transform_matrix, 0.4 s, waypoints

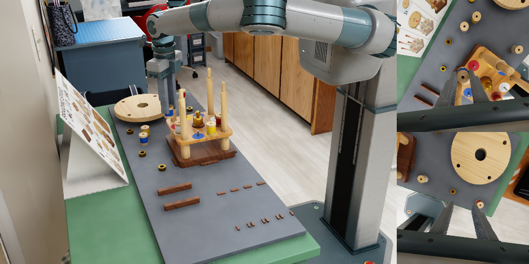R 517 -313 214, 0 0 -100, 21 -98 0, 45. L 656 28 188, 1 0 -100, -73 -68 -1, 29. Base. Camera 917 1204 749, -25 -84 -48, -95 31 -5
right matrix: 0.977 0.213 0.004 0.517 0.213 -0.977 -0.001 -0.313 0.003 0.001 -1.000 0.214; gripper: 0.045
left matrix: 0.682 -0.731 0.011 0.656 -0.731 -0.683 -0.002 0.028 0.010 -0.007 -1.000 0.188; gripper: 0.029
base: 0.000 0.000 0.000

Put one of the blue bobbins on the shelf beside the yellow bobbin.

right matrix: 0.977 0.213 0.004 0.516 0.213 -0.977 -0.001 -0.313 0.004 0.002 -1.000 0.214
left matrix: 0.834 -0.551 0.006 0.576 -0.551 -0.834 -0.003 0.067 0.006 0.000 -1.000 0.195; gripper: 0.023
